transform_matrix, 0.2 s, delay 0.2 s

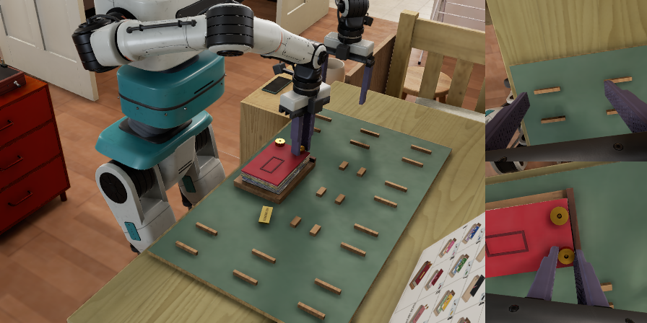R 385 74 73, 0 0 -100, 31 95 0, 24. L 374 342 106, 0 0 -100, 100 -1 0, 117. Base. Camera 863 -969 844, -43 69 -58, 84 54 1
right matrix: -0.951 0.308 0.000 0.385 0.308 0.951 0.002 0.074 0.001 0.002 -1.000 0.073; gripper: 0.024
left matrix: 0.012 1.000 -0.002 0.374 1.000 -0.012 0.004 0.342 0.004 -0.002 -1.000 0.106; gripper: 0.117
base: 0.000 0.000 0.000

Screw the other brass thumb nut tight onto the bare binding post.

right matrix: -0.307 0.952 0.001 0.385 0.952 0.307 0.000 0.074 0.000 0.001 -1.000 0.070; gripper: 0.013
left matrix: 0.012 1.000 -0.002 0.374 1.000 -0.012 0.003 0.343 0.003 -0.003 -1.000 0.105
